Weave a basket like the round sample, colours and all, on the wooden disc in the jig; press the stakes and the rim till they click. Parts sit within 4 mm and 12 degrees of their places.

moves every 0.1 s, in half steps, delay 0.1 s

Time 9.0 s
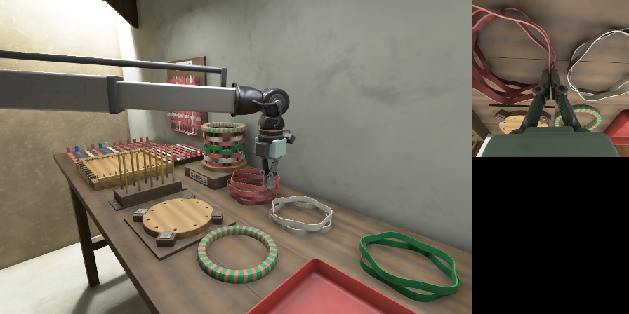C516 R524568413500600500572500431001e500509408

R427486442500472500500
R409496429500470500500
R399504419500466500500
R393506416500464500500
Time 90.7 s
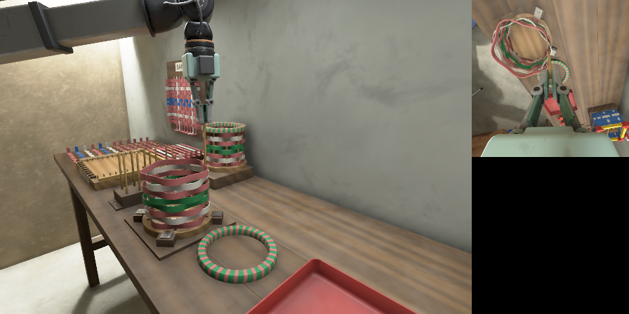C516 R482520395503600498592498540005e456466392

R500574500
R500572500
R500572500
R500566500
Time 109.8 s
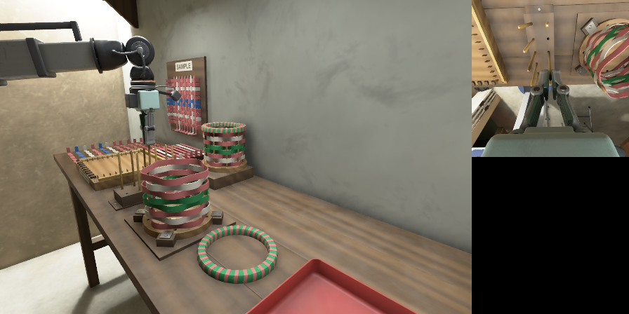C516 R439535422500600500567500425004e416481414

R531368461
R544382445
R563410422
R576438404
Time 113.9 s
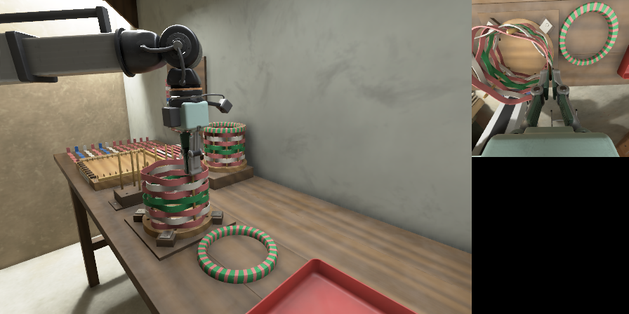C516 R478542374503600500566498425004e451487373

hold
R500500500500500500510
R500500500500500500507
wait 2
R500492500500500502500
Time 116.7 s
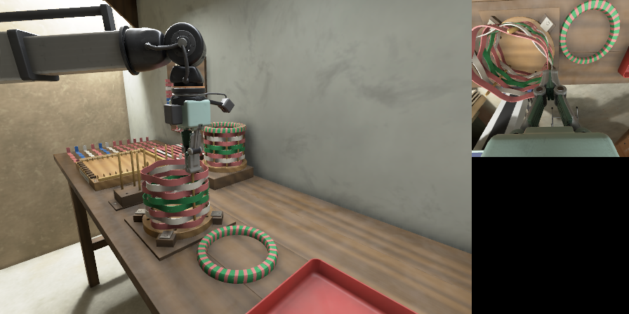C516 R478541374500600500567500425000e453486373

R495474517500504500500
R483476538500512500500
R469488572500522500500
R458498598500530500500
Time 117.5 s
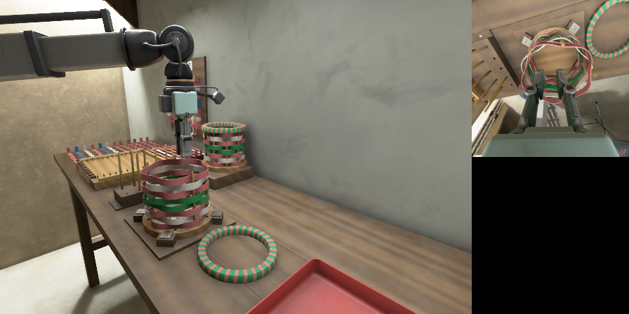C516 R468538396500600499547499412020e445483390

R444500632502540500500
R444500630502540500500
R445500628500538500500
R448500621500536500500
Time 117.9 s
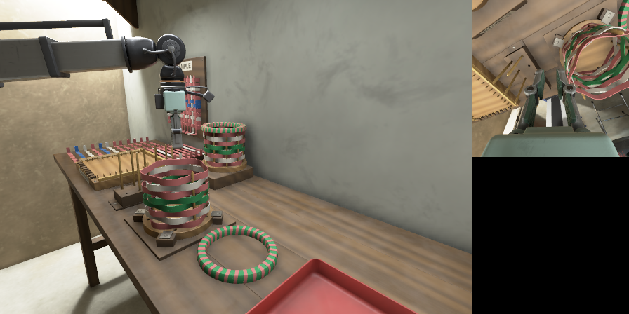C516 R459538418500600500527500404020e436483409

R459500596502530500500
R469500570502522500500
R483500538
R493500519
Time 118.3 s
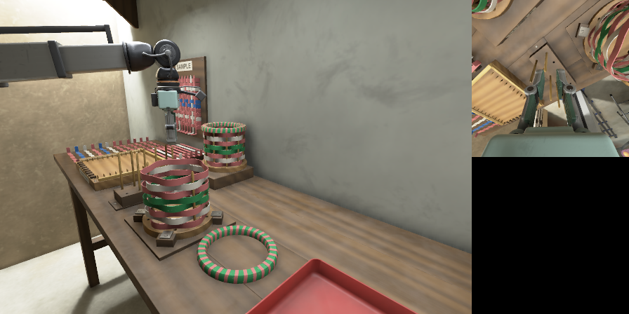C516 R453538433500600500511500401020e430483423

hold
hold
hold
R500512500
R500522500
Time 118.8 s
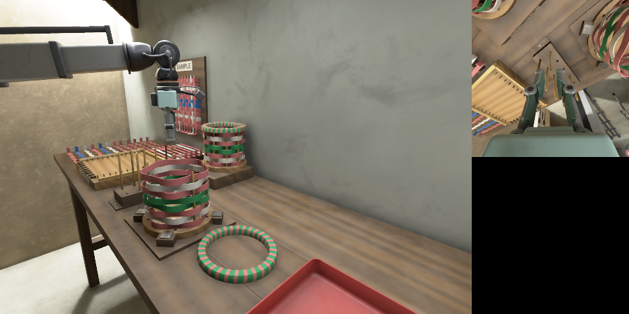C516 R452538435500600500510500400020e429483425

R500534500
R500538500
R500534500
R500526500
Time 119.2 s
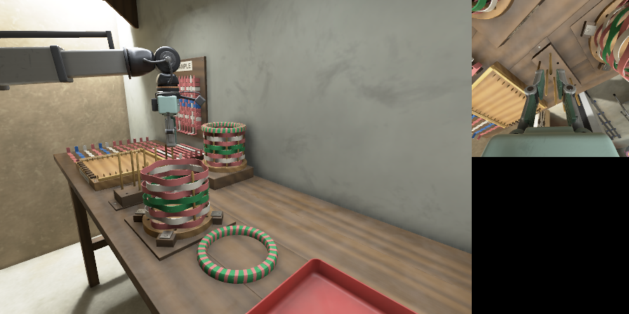C516 R452542435500600500510500400020e429487425

hold
hold
hold
R500500500500500500480
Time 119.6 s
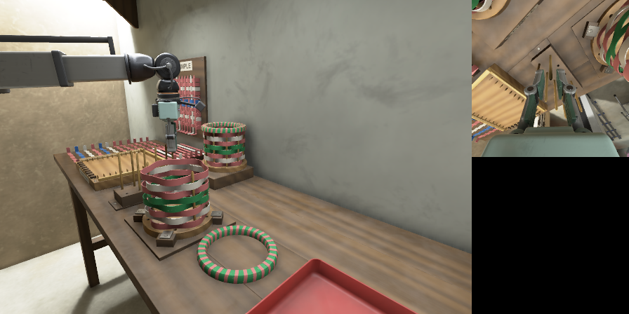C516 R452545435500600500510500400020e429490425

hold
hold
hold
hold
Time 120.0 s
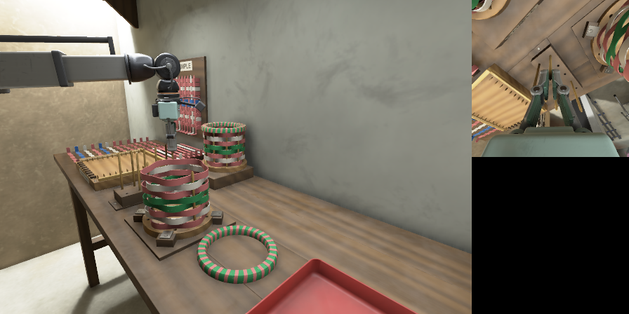C516 R452545435500600500510500400005e429490425

hold
R500486500
R500466498
R503432492
R505404485
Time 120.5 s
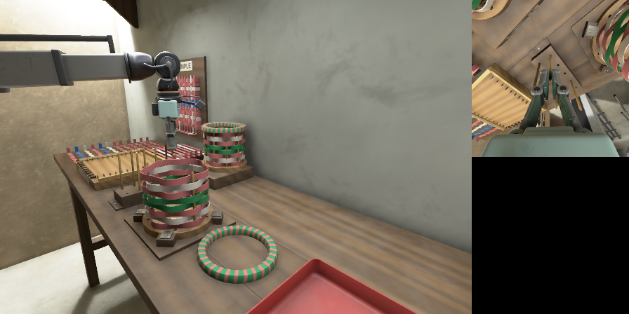C516 R452544435500600500510500400004e429488425

R510384475
R512378468
R515378460
R519382451
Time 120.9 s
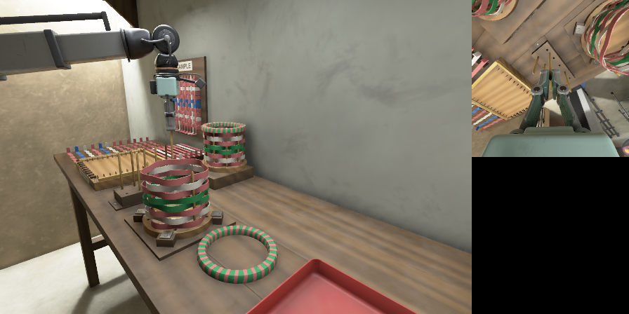C516 R454527432500600500510500400004e430474422

R526396432
R533416415
R540446401
R540472399
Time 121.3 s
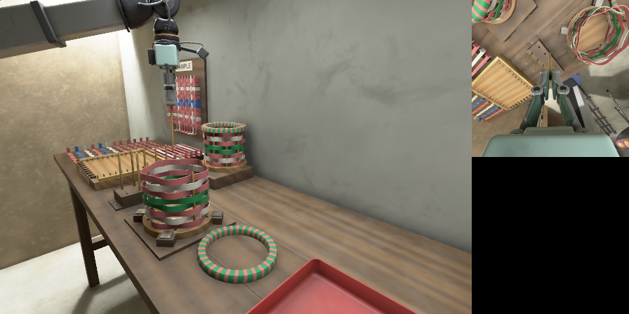C516 R457509422500600500510500400004e434458414

R533490416
R523500439
R512510466
R507518485
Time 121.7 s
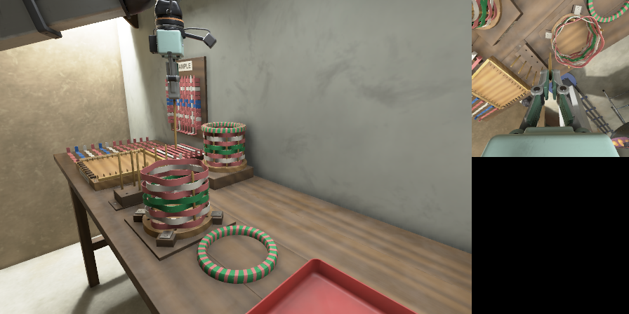C516 R463505408500600501510501400004e439455402

R503516496
R500510500
hold
hold
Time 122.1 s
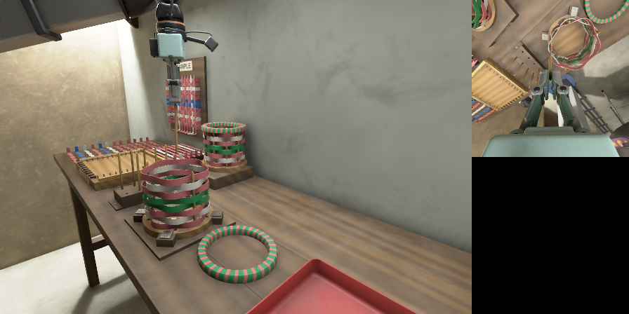C516 R464508405500600500510500401004e440457400

hold
R502502500499500496500
R502506498499500494500
R502512500499500494500
R502520500
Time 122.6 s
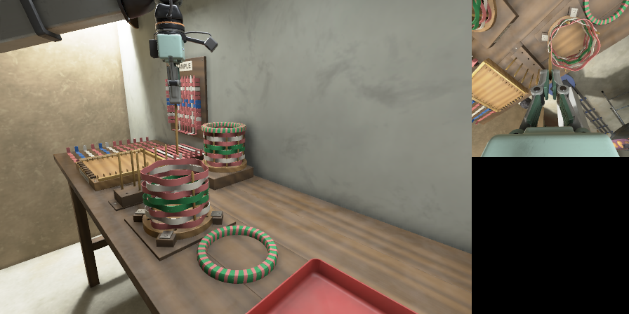C516 R464508405502600500510500400004e439458400

R500536500
R500550500
R500562500
R500568500
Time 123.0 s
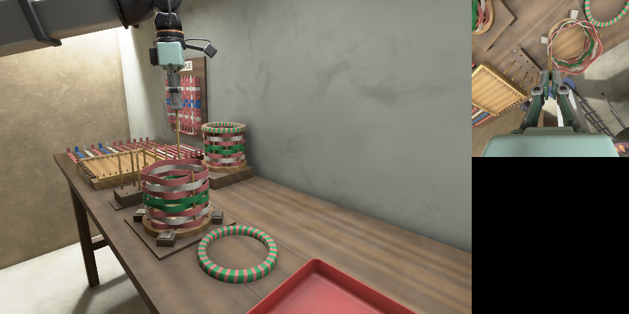C516 R464513405503600500510499401004e438462400

R500572500
R500574500
R500574500
R500574500
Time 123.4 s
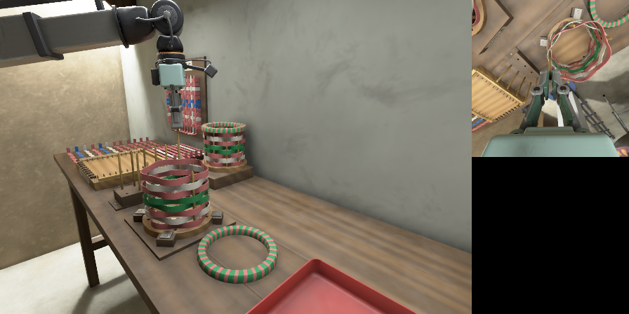C516 R464525405503600500510499401004e438472400

R500572500
R500566500
R500556500
R500542500
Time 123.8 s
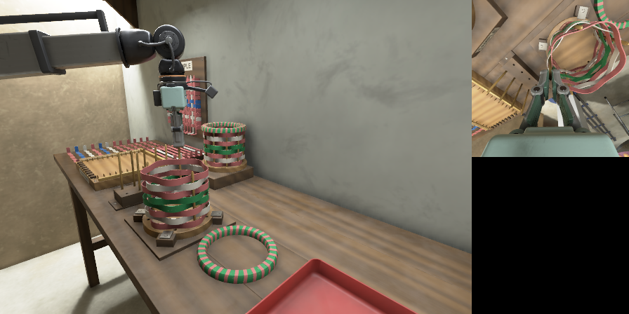C516 R464536405503600500510499401004e438482400

R500526500
hold
hold
hold
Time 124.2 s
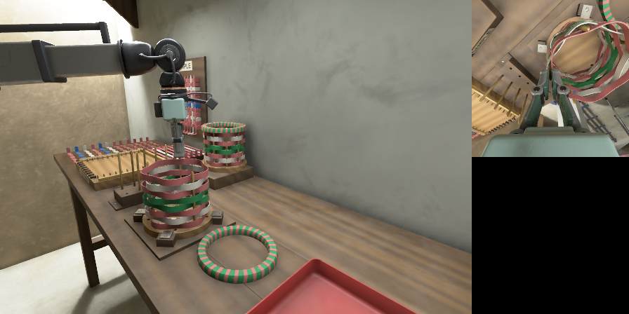C516 R464542405503600500510499401004e438487400

R500502500500500500510
R500502500500500500507
hold
hold
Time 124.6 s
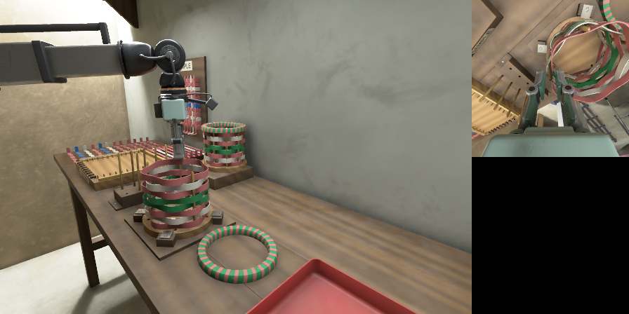C516 R464542405503600500510499400016e438487400

R500496500
R500484500499500504500
R500472500501500506500
R500472500501500506500
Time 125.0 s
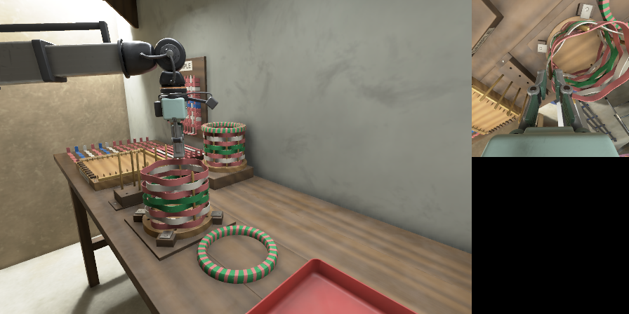C516 R464541405502600499510499401013e438487400

hold
hold
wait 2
R500500500500500500487
hold
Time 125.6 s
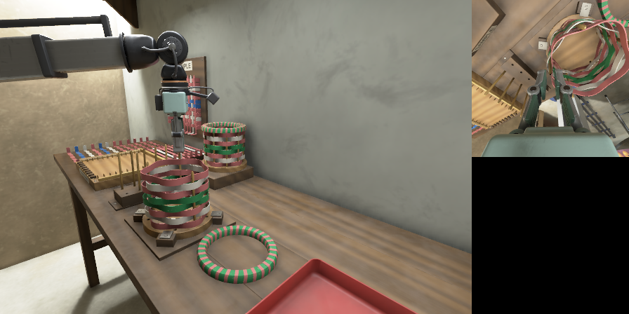C516 R464538405500600500510500400013e440483400

hold
hold
R500504500
R500514500
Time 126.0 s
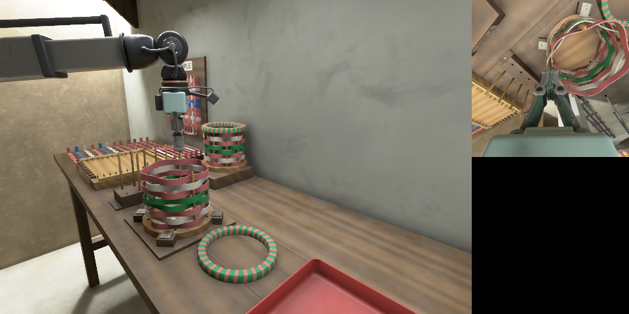C516 R464538405500600500510500400000e440483400

R500522500
R500526500
R500528498
R500534498
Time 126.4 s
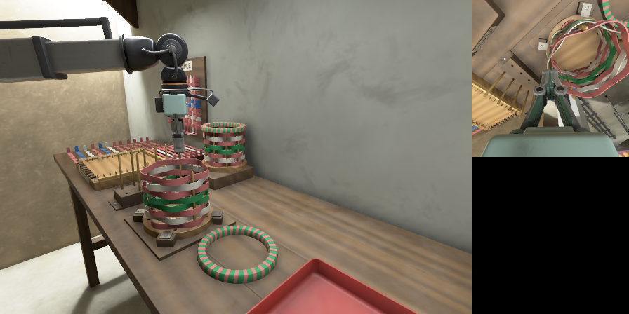C516 R464539405501600500510500401000e440485400

R500536498
hold
hold
hold
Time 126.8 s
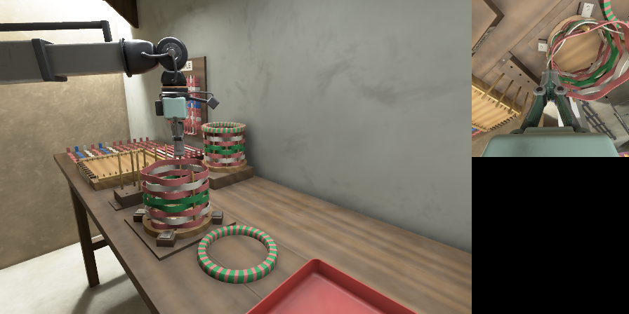C516 R464541405501600500510500401000e440486400

R500500498
R498480500500502502514
R489474502500506502500
R474476508500514500500
R454488516500524500500
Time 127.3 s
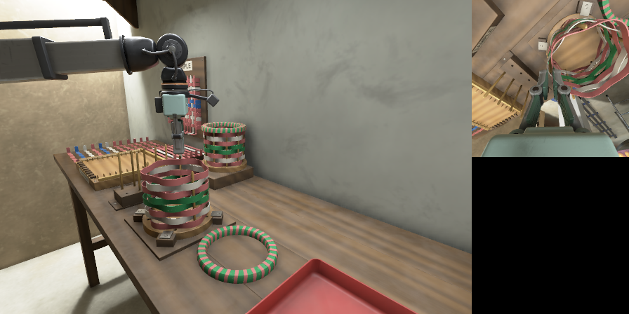C516 R463539405500600500508500400018e439485400

R437498523500536500500
R422498529500544500500
R416498530500546500500
R413500531500548500500
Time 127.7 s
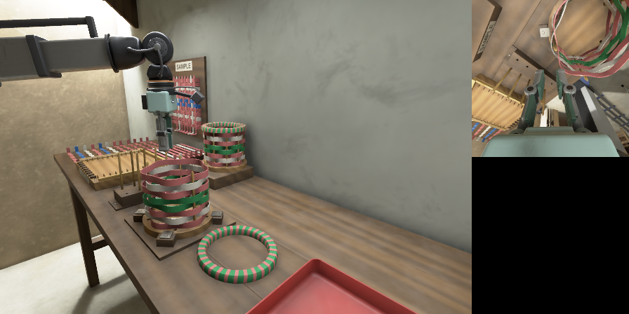C516 R453538409500600500488500401020e431483403

R413500531500548500500
R416500530500546500500
R422500527500544500500
R439500522500536500500
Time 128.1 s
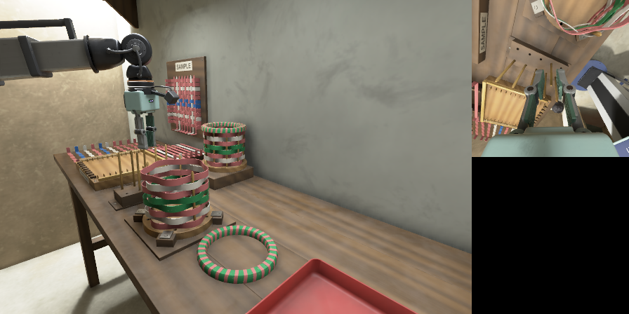C516 R439538414501600500463500407020e417484407

R456500517502526500500
R476500510
hold
R496502501500502502500
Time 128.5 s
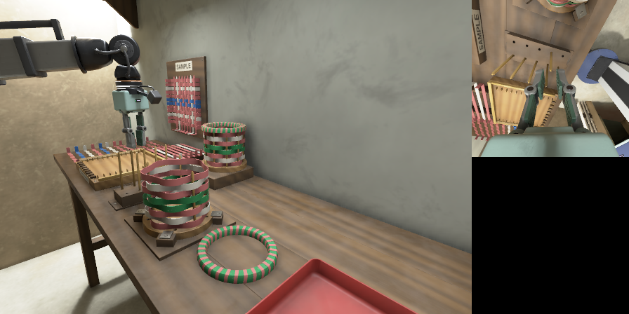C516 R432538417501600500450500414020e409484409

hold
hold
hold
R500510500
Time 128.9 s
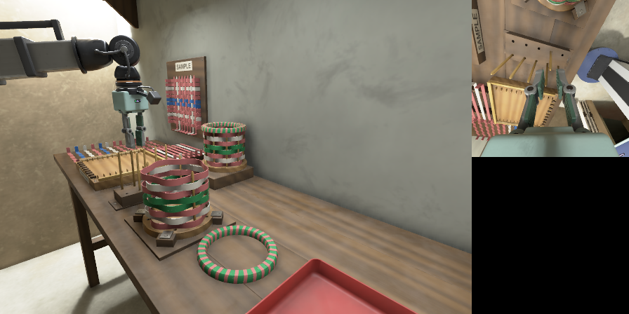C516 R432538417500600500449500414020e408484409

R500520500
R500532500
R500538500
R500534500
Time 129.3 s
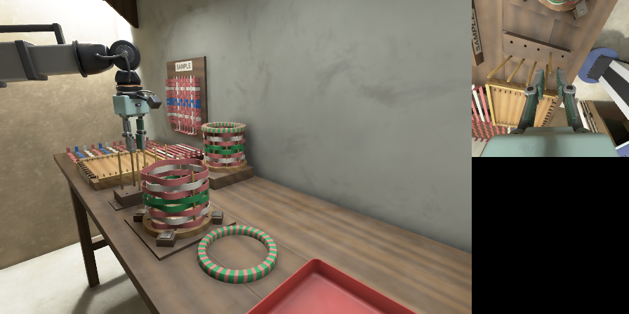C516 R432540417500600500449500414020e408486409

R500526500
R500514500
hold
hold
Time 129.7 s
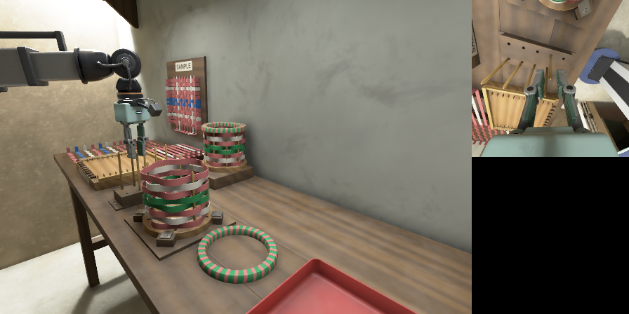C516 R432545417500600500449500414020e408490409

R500500500500500500480
hold
hold
hold
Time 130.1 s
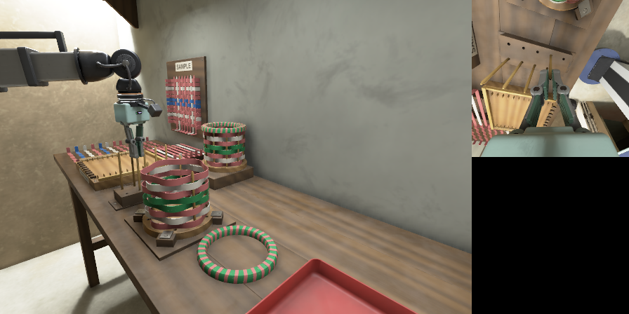C516 R432545417500600500449500414005e408490409

R500502500
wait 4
R500484500
R500462498
R505426493
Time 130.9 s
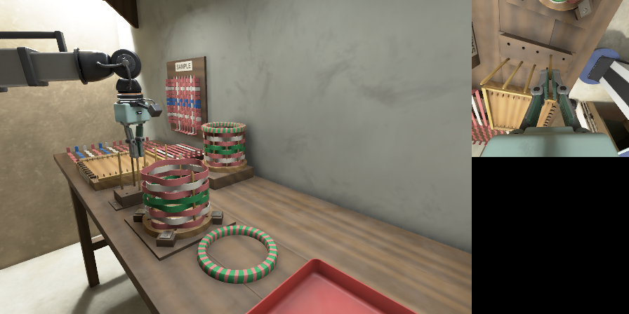C516 R432545417500600500449500414005e408490409

R509396485
R514378476
R516370468
R519368463
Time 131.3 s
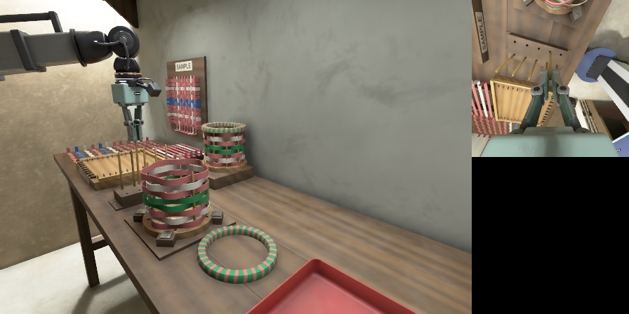C516 R433531415500600500449500414005e410478407

R522370457
R527388450
R533414439
R544450423
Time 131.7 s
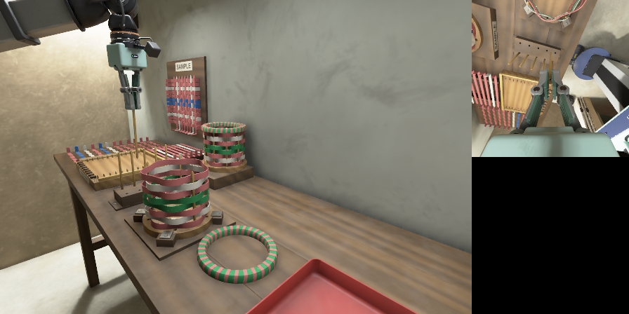C516 R436510408500600500449500414005e413460402

R553478406
R560498391
R563506383
R563510383
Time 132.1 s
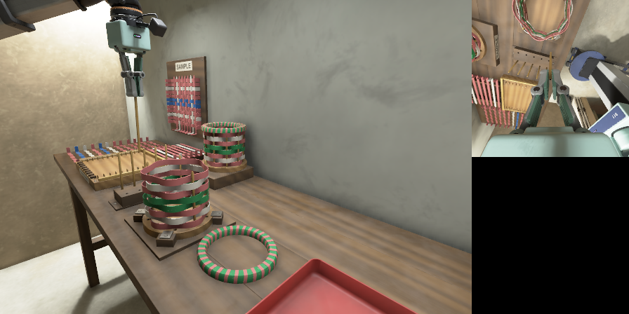C516 R443504397500600500449500414005e421454390

R560510389
R548508411
R535506437
R520512465
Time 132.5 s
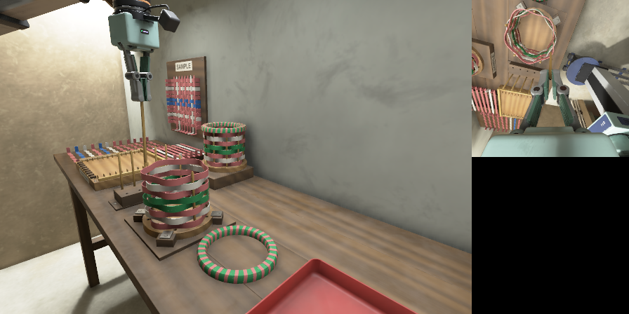C516 R453505378499600500449500414005e430455375

R509518483
hold
hold
R500504500
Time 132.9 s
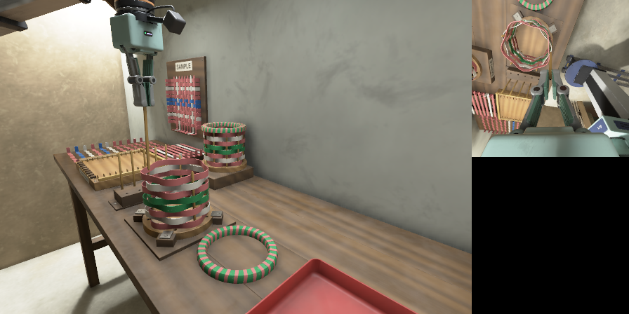C516 R457507372500600500449500414005e433457371

hold
hold
hold
R500502500499500496500
R500506502499500494500
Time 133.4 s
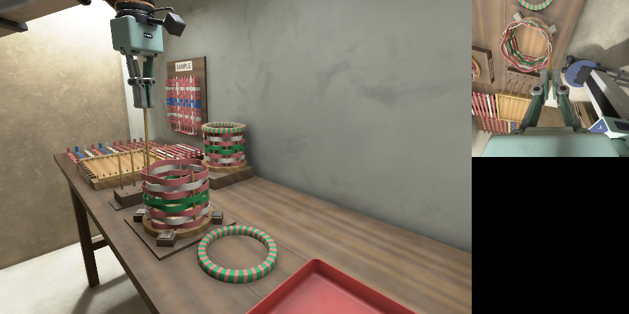C516 R457508372500600500449500414005e433458371

R498512502
R498520500
R500536500
R500550500
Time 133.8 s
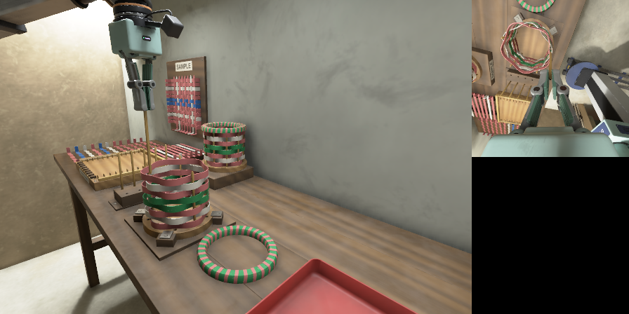C516 R456509372502600499449501414005e431459372

R500562500
R500568500
R500572500
R500574500
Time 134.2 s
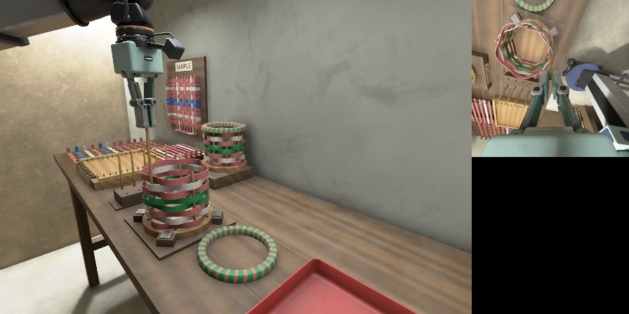C516 R456517372502600499449501414005e431467372

R500574500
R500574500
R500570500
R500566500
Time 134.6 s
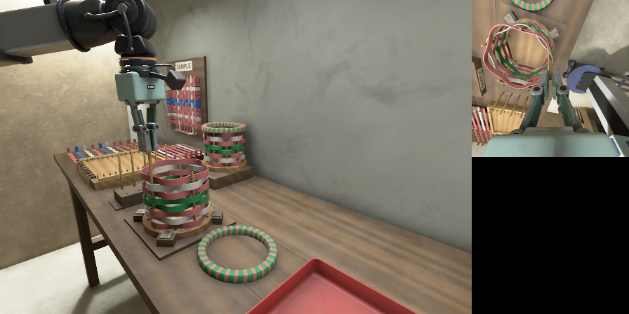C516 R456529372502600499449501414005e430477372

R500556500
R500544500
R500526500
hold
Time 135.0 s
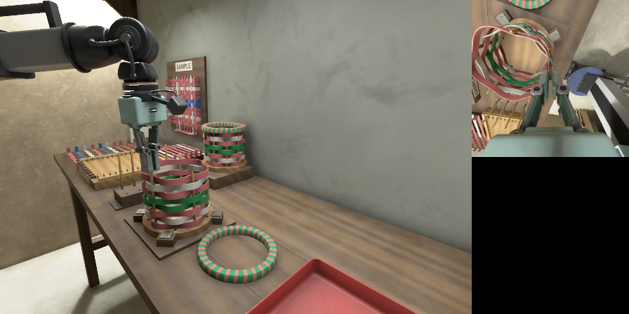C516 R457541372502600499449501414005e430486372

hold
hold
R500500500500500500510
R500500500500500500507
